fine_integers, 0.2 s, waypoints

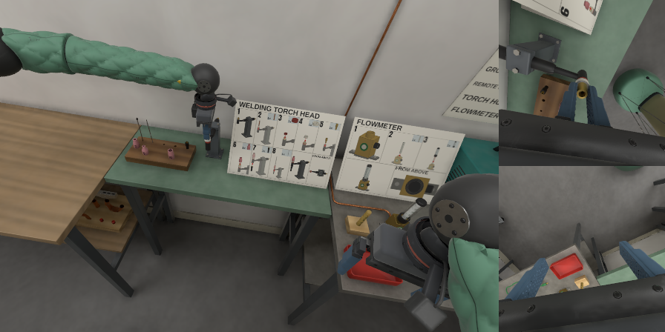R 498 -611 1212, 0 0 -100, 0 100 0, 110. L 857 -81 1050, 0 0 -100, -93 -36 0, 16. Base. Camera 289 -422 1604, 65 19 -73, 38 -92 10
49829,-61068,121195,-7,-31398,-12,11000,85675,-8130,105043,-25885,17737,11,1605,0,0,0

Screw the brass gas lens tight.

49843,-61095,121174,-6,-31406,2,11000,85655,-8295,105043,-15476,27367,5,6,0,-8,1
